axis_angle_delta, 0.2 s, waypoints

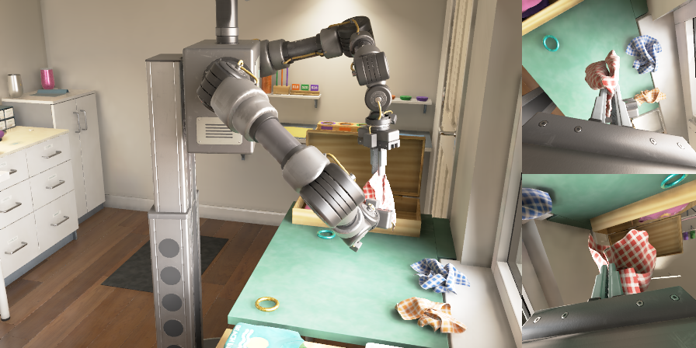R 490 -74 181, 42 87 -24, -90 44 1, 2. L 479 -59 302, 7 -2 -100, 64 -76 6, 11. Base. Camera 209 -1473 742, -4 95 -31, 100 4 1

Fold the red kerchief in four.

right position: 0.0 0.1 0.1; rotation: -0.73 -0.31 -0.60 0.1; gripper: 1.7
left position: 0.0 0.0 0.0; gripper: 0.7
base: 0.0 0.0 0.0
